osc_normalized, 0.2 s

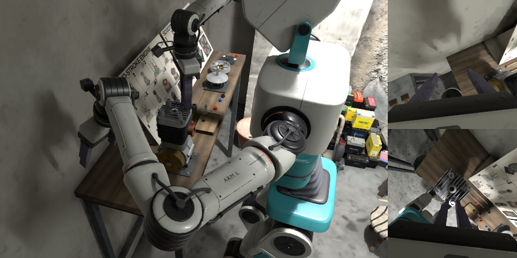R 366 43 254, 0 0 -100, 64 -76 0, 21. L 508 318 230, 42 -7 -91, -18 -98 0, 93. Base. Camera 34 773 824, 29 -70 -65, -92 -39 0

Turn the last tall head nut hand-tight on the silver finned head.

[0.002, 0.005, 0.002, 0.000, -0.001, 0.634, 0.67, 0.000, 0.000, 0.000, 0.000, 0.000, 0.000, -0.45, 0.000, 0.000, 0.000]
